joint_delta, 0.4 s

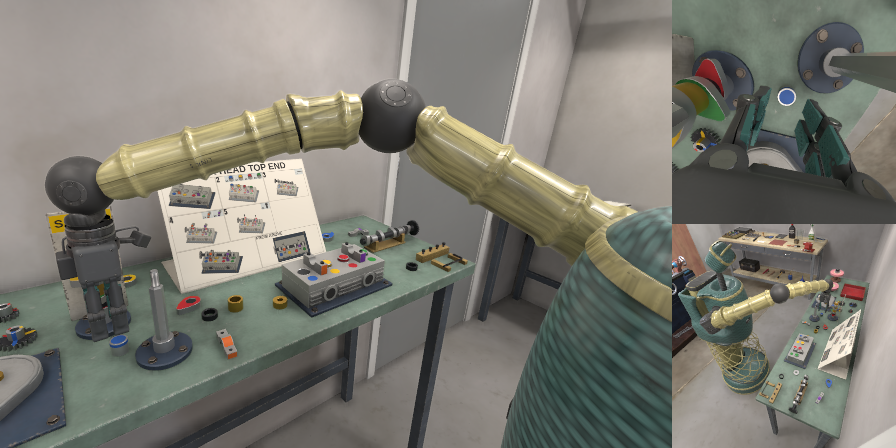R joints 119 -18 60 62 135 73 158, 720 387 73, 0 1 -100, -100 4 0, 44. Torso joints 534. Base. Camera 90 432 456, 71 -61 -35, -64 -77 5

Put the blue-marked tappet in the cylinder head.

R485493491501493484505500 B500500500
